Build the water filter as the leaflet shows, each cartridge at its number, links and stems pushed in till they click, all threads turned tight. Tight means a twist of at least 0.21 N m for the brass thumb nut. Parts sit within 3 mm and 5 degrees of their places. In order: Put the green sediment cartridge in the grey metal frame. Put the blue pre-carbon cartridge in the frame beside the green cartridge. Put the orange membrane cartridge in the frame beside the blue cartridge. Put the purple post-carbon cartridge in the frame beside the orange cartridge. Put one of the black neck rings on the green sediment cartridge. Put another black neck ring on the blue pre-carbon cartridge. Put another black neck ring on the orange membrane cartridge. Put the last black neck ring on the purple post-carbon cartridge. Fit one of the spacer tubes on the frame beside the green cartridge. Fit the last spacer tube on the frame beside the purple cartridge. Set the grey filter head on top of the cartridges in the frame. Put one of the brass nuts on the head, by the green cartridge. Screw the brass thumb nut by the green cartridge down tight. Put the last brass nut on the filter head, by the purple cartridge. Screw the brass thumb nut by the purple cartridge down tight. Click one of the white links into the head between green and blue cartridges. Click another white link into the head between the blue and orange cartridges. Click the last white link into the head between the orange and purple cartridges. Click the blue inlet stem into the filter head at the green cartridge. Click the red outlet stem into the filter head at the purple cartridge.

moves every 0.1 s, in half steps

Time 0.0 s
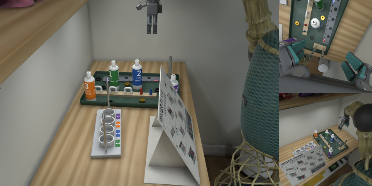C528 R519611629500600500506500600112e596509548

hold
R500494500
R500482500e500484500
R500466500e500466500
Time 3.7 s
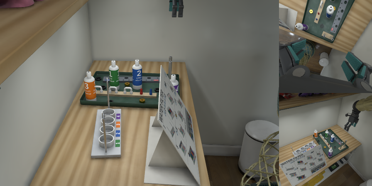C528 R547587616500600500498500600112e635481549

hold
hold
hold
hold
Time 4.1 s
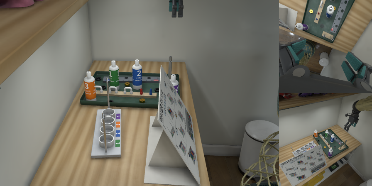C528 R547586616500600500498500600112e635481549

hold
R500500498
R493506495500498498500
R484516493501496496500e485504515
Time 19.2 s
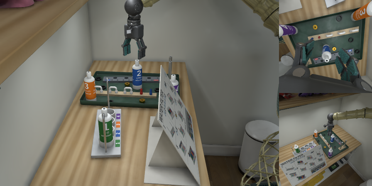C528 R496629595500600500417500555076e599533645

R519512584e532516548
R514530558e517518533
R509538533e504516518
R502532512e497512505
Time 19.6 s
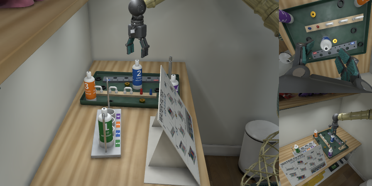C528 R500635609500600500417500555076e604537653

R500518500502500500500e494508499
R502510498
hold
hold
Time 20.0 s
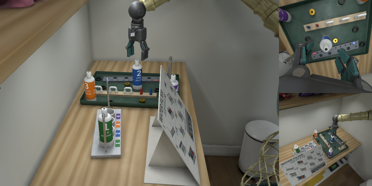C528 R500638609501600501417500555076e603538654

hold
R500508498
R498518498
R496532499
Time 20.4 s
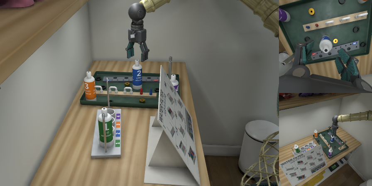C528 R499640609501600501417500555076e602538653

R498544500
R500556500
R502560500e482526502
R502554500
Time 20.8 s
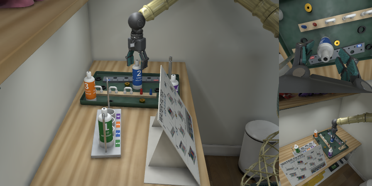C528 R499653609501600501417500555076e599542653

R500544500
R500530500
R502518498
R502508498
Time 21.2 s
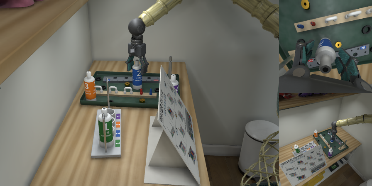C528 R499659609501600501417500555076e596545653

hold
hold
R500498500500500500460
R500498500500500500460
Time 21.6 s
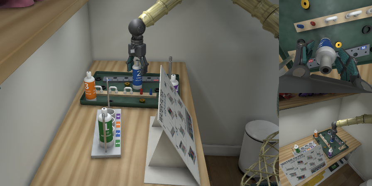C528 R499659609501600501417500555066e596545653

R500498498500500500460
R500498498500500500460
R500498498500500500490
R500500498500500500490
R502500500500500500490
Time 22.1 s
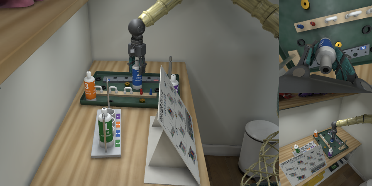C528 R499659609501600501417500555050e596545652

hold
hold
hold
R500498498
hold
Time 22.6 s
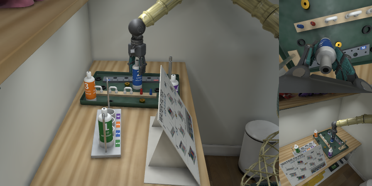C528 R499659609501600501417500555050e596545653

hold
R500486498
R500470498
R500448490e513484501
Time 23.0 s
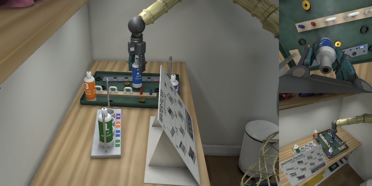C528 R499656609501600500417500555050e597544652

R498432480
R494430469
R486434454500498500500
R483446436500496500500e482478463
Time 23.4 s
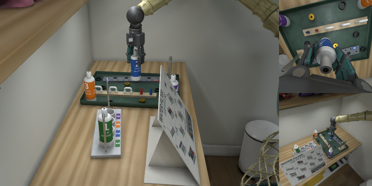C528 R497641601501600500416500555050e598538649

R478454421500496500500e474480454
R475462409500494500500e464484444
R473468399500492500500e460486437
R472478395500492500500e458492433
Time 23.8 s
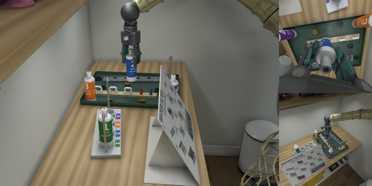C528 R491634582501600501414501551050e591535637

R472484394500492500500e457494431
R471486392500490502500e456496427
R472488394500490502500e459500429
R472486394498492500500
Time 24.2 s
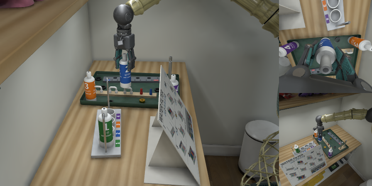C528 R485631559501600501410500545050e581534622

R472486395498492500500
R470486396500492500500
R472486394500492502500e463514420
R472488394500492502500
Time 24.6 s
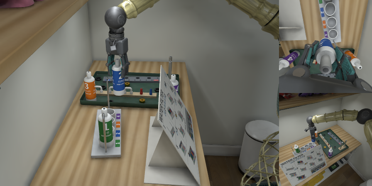C528 R478629536501600501408500539050e573536604

R472488395498492500500
R470492396498492500500
R473498397500492502500e470528416
R477510407500494502500
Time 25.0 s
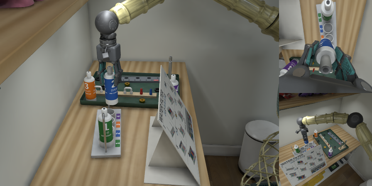C528 R472628514501600501406501534050e566541585

R477522419498496502500
R480534435498496500500
R486546450
R492554469
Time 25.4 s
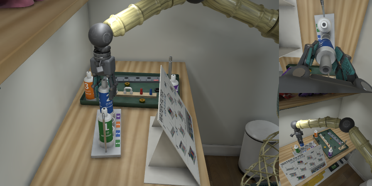C528 R468637500502600500405501532050e561549572

R496556482
R499542494
R500528498e493518504
R500512500
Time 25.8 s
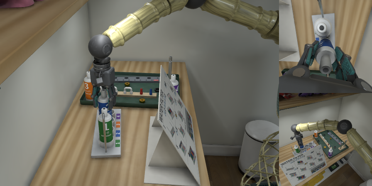C528 R468645499501600500405501532050e559554569

R502506500
hold
hold
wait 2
R500498502
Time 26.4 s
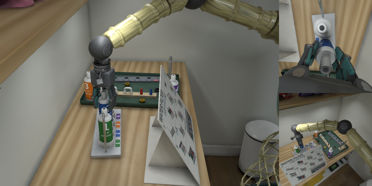C528 R468646499501600500405501532050e559555570

hold
hold
hold
R502506502
R502514502500500502500
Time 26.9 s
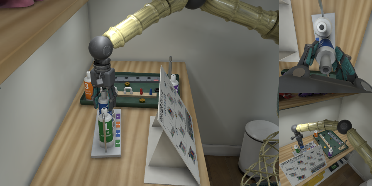C528 R468646499501600500405501532050e559555570

R500520502
R500522502
R502526500
R500530500
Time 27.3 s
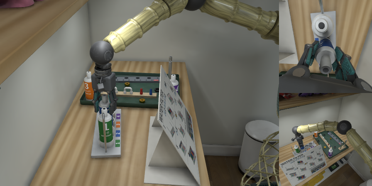C528 R468652500500600500405500532050e558557570

R500526500
R500516500
R500508502
hold
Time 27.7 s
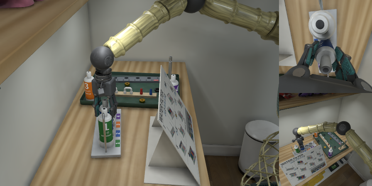C528 R468656499500600500405500532050e558559570

hold
R500498500
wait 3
R500500500500500500516
hold
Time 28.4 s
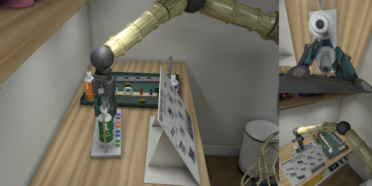C528 R468656499501600500405501532050e558559570

hold
hold
R502494500
R502484500
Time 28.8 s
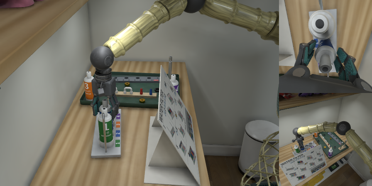C528 R468655500501600500405501532066e558558570

R502468502
R502444502
R500422500
R500414500
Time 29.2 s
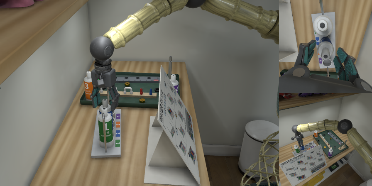C528 R468644500500600500405500532066e560552570

R496424511500500500510e512472510
R486442533e509482523
R478462560e503494532
R470480580e500502541
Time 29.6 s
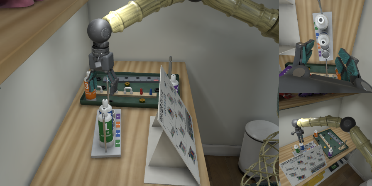C528 R466631507500600500405500532076e562548574

R464494591e497512546
R461496598e497512544
R463498598e498514541
R463496598e498516539
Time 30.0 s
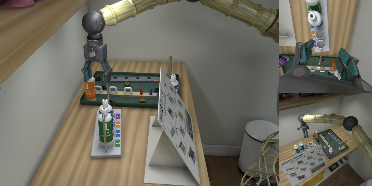C528 R458630527500600499405501532076e561550584

R463496599502500500500e497520537
R463498598e496522531
R463498598e496526529
R463496596
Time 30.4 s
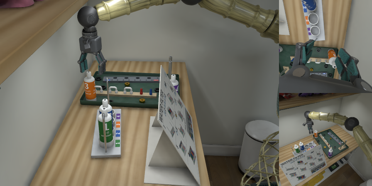C528 R450630549501600500405501532076e561556591

R463498596
R464504593
R469512578
R480528553
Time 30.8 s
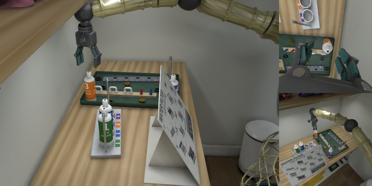C528 R442631568501600500405501532076e559563594

R488534529
R496532511
R498520502
R502510500
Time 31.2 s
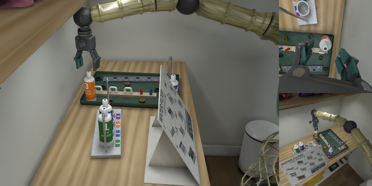C528 R440637572501600500405501532076e558567595

R502504498
hold
hold
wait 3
R499500496
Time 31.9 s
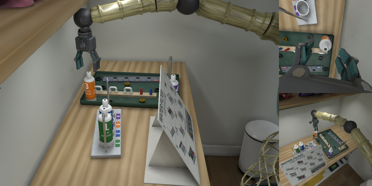C528 R441638572501600500405501532076e558567595

hold
R500498498
R500498500
hold
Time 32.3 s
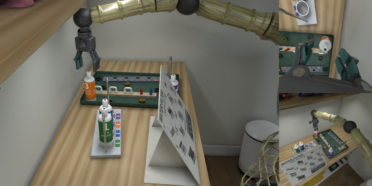C528 R440638572501600500405501532076e557567595

R500502498
R500510498
R502522498500500502500
R502536500e496514511
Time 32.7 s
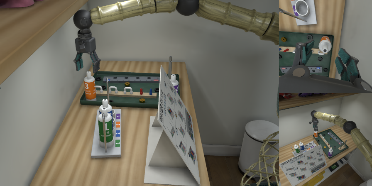C528 R440640572500600500405500532076e557568595

R500548500e496524509
R500560500e493528507
R500558500
R502550500
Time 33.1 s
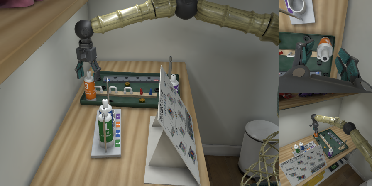C528 R440652572500600500405500532076e556573596

R500536498
R500524498
R500516500
hold
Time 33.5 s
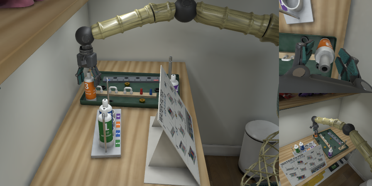C528 R440658572500600500405500532076e556576596

R502500500
R502498498500500500460
R502498498500500500460
R500500498500500500460
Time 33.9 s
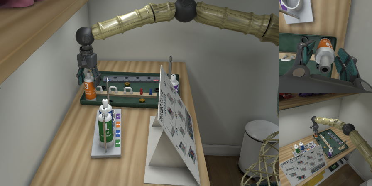C528 R440658572500600500405500532062e556576596

R500498500500500500460
R500500500500500500490
R500500500500500500490
R502500500500500500490
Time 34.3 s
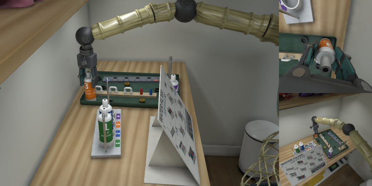C528 R440658572500600500405500532050e556576596

hold
hold
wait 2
R500486498
R501468496
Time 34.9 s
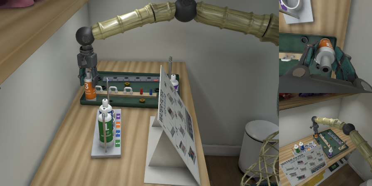C528 R440658572500600500405500532050e556575596

R507440482
R513420465
R521412445e510446488
R526416429e511448485
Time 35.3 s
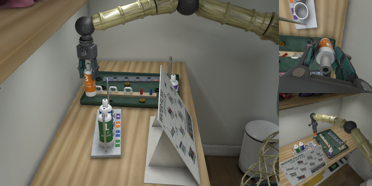C528 R443643565500600500405499532050e558566595

R532428420e510446481
R539440412500500498500e512448477
R546458405e512454477
R549472400e511458475
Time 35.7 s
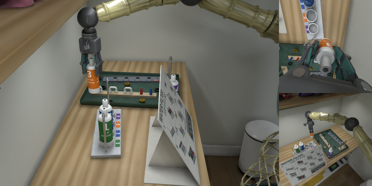C528 R451631546500600501405500532050e561555591

R551488400e509466476
R551500402
R552520406
R550538416
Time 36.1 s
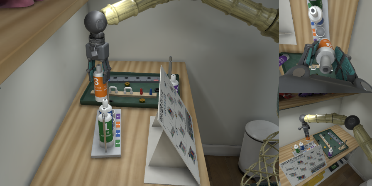C528 R461631525500600501405500532050e563548585

R538554437
R523560463
R511550483e489522498
R503530495
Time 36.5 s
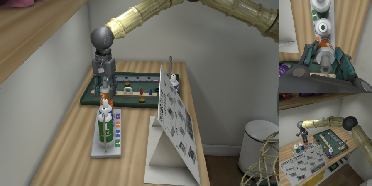C528 R467643516501600501405500532050e561550582

R500512500
R500506500
hold
R500500500
